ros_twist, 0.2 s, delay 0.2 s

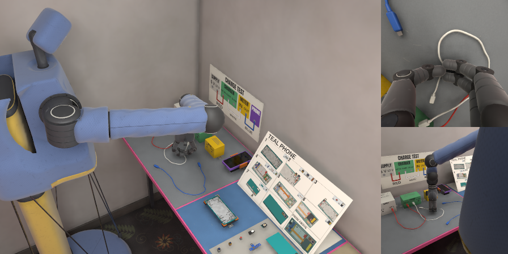R 666 60 8, -5 2 -100, -92 40 6, 0, tips 0 -9 159, 15 5 160, -15 5 160. Camera 68 -1415 1447, 31 72 -62, 92 -40 0

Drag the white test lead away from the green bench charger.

twist: {linear: {x: -0.036, y: -0.075, z: -0.002}, angular: {x: 0.02, y: -0.02, z: -0.10}}
gripper: {position: 0.000}
thumb: {thumb_x: 0.000, thumb_y: 0.000, thumb_z: 0.000}
index: {index_x: 0.000, index_y: 0.000, index_z: 0.000}
middle: {middle_x: 0.000, middle_y: 0.000, middle_z: 0.000}
